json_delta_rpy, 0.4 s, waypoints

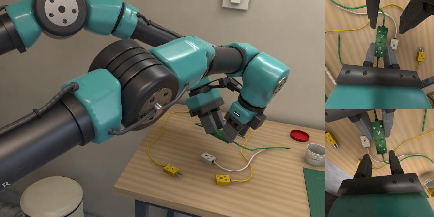R 829 -42 94, -5 29 -96, 98 20 1, 44. L 822 26 76, 13 -58 -81, -98 -21 -1, 24. Camera 247 -541 537, 50 73 -46, 84 -54 6

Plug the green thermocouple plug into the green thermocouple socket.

{"right": {"position": {"x": -18.2, "y": -57.3, "z": 32.8}, "rotation": {"roll": 0.1, "pitch": -0.1, "yaw": 0.5}, "grip": 1.00}, "left": {"position": {"x": 0.2, "y": -1.4, "z": 0.4}, "rotation": {"roll": 5.1, "pitch": 1.0, "yaw": 5.2}, "grip": 0.12}}
